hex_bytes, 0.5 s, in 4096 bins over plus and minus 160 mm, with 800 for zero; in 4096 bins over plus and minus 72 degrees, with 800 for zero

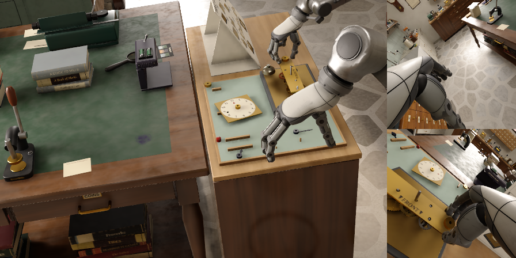R 194 1075 1787, 2 100 1, -98 2 -18, 36, tips 14 25 134, 26 77 136, 7 76 136, -11 43 71. L 118 738 891, 0 100 0, 100 0 10, 104, tips 9 10 133, 25 -112 135, 6 -113 135, -11 -113 131. Base. Camera 1172, -8 60 79, 99 13 0

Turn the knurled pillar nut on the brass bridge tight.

7F880E7F87F57F626EA7C800800800800800800800800800800800800800800800800800800000800800800800800800800800800800800800800800800
